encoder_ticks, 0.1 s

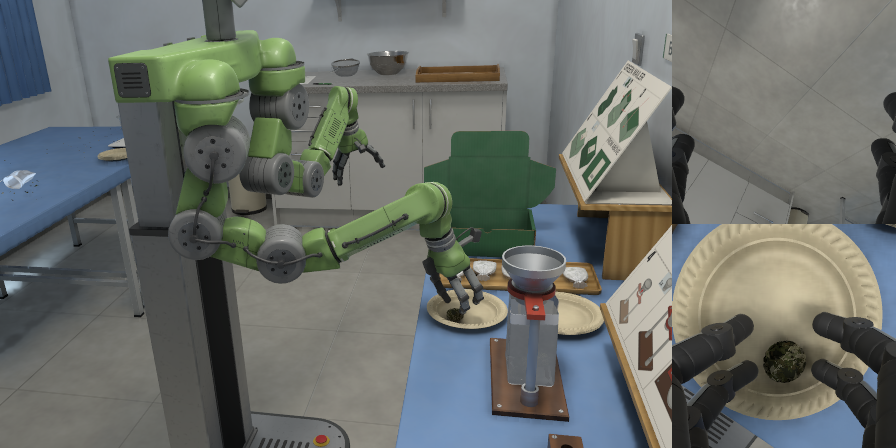R joints -15 -20 75 58 149 116 -150, 530 -41 47, 27 21 -94, 61 -79 0, 38, tips 18 -27 146, 18 27 146, -18 28 146, -18 -27 147. L joints 75 -29 86 71 129 137 85, 192 613 133, 9 33 -94, -84 -49 -25, 126, tips 18 74 147, 18 -74 147, -18 -74 147, -18 74 147. Torso joints 616. Base. Camera 551 -1264 706, -21 91 -37, 98 21 -5
1875,1819,2900,2713,3741,3369,347,38,18,-27,146,18,27,146,-18,28,146,-18,-27,147,2904,1719,3022,2854,3510,3608,3015,126,18,74,147,18,-74,147,-18,-74,147,-18,74,147,616,0,0,2048

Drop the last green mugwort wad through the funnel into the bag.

1874,1818,2875,2718,3757,3338,362,38,18,-27,146,18,27,146,-18,28,146,-18,-28,147,2905,1719,3022,2854,3511,3608,3015,126,18,74,147,18,-74,147,-18,-74,147,-18,74,147,617,0,0,2048
